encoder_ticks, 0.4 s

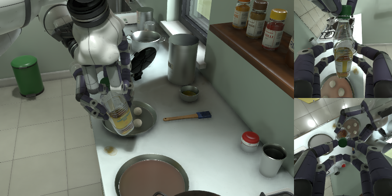R joints 140 -9 -122 61 -18 69 138, 665 251 1253, 5 38 -92, -7 92 37, 29, tips 30 -28 234, 29 27 234, -29 9 228, -29 -10 228. L joints -18 102 27 135 -88 25 -95, 639 307 1120, 65 -62 -44, -76 -59 -28, 64, tips 30 45 233, 29 -46 233, -29 -44 233, -29 45 233. Torso joints 556. Camera 884 -407 1678, -15 80 -58, 98 19 0
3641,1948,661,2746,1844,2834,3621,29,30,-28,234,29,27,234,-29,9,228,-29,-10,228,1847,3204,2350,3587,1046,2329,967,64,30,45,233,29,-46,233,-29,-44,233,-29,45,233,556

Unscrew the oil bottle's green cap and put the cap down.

3618,1952,700,2729,1804,2852,3469,14,30,1,222,29,-15,215,-29,-14,216,-29,13,217,1847,3207,2348,3586,1055,2329,955,50,29,20,226,29,-7,221,-29,-6,220,-29,6,220,556
